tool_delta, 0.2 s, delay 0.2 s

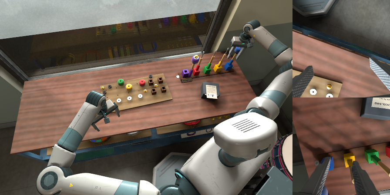R 628 950 873, 1 100 1, -99 0 15, 50. L -230 923 362, 0 100 0, -77 0 -63, 128. Base. Camera 1176, -1 87 49, 100 1 0

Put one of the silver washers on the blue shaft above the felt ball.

R562605516499501500500 L499500501500500500500 B500500500
